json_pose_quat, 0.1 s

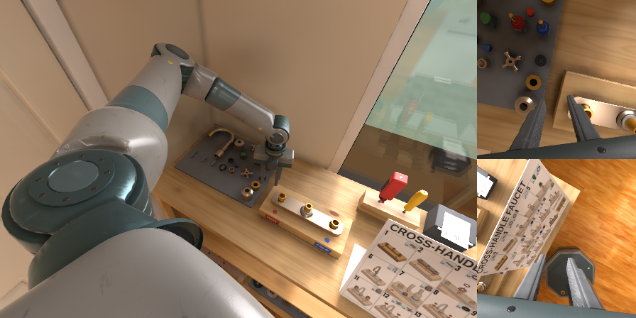R 463 -276 407, 0 0 -100, -82 -58 -1, 40. L 541 352 118, 0 0 -100, 59 -81 0, 41. Base. Head 47 48. Camera 109 58 815, 45 49 -75, 73 -68 0
{"right": {"position": [0.463, -0.276, 0.407], "rotation": [0.002, -0.888, 0.460, -0.002], "gripper": 0.040}, "left": {"position": [0.541, 0.352, 0.118], "rotation": [0.000, -0.950, -0.312, -0.002], "gripper": 0.041}, "base": [0.000, 0.000, 0.000], "head": [0.825, 0.840]}

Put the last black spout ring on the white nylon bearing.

{"left": {"position": [0.529, 0.424, 0.104], "rotation": [0.004, -0.959, -0.283, 0.001]}}
